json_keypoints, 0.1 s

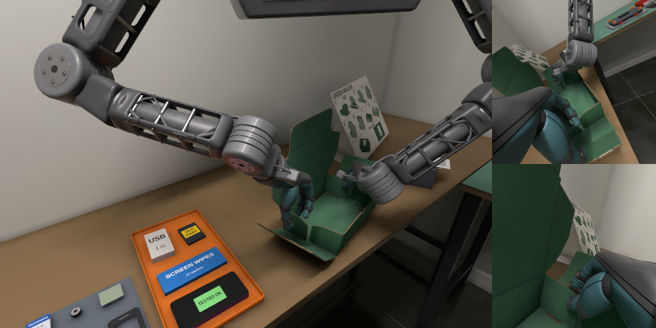R 91 -163 53, 52 14 -84, 75 -55 37, 0, tips 16 43 124, 24 58 127, 4 52 125, -10 43 55. L -142 66 144, -5 -5 -100, -65 76 0, 33, tips 15 -23 124, 24 -71 125, 6 -71 125, -10 -40 66. Base. Camera -587 214 513, 88 -10 -46, -13 -99 -4
{"right": {"points": [28.7, -179.9, 153.9, 83.5, -157.1, 49.1, 98.5, -168.1, 56.5], "thumb": [16.0, 43.3, 123.5], "index": [24.5, 57.6, 127.1], "middle": [4.3, 52.1, 124.8], "ring": [-10.0, 43.3, 55.3]}, "left": {"points": [-135.9, 71.1, 263.9, -159.5, 85.7, 144.2, -125.0, 45.4, 144.2], "thumb": [15.0, -22.9, 124.2], "index": [23.9, -71.0, 125.0], "middle": [6.0, -71.0, 125.2], "ring": [-9.7, -40.0, 65.6]}, "base": [0.0, 0.0, 0.000]}

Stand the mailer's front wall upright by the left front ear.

{"right": {"points": [27.7, -179.0, 148.8, 81.8, -156.7, 43.6, 96.9, -167.5, 51.0], "thumb": [8.2, 71.3, 108.5], "index": [17.7, 29.7, 114.0], "middle": [4.9, 41.3, 118.1], "ring": [-10.0, 42.6, 56.2]}, "left": {"points": [-172.3, 109.3, 262.4, -195.5, 128.4, 142.5, -157.0, 83.3, 142.5], "thumb": [15.1, -19.3, 124.3], "index": [23.7, -74.5, 125.0], "middle": [6.1, -74.7, 125.2], "ring": [-9.7, -40.0, 65.5]}}
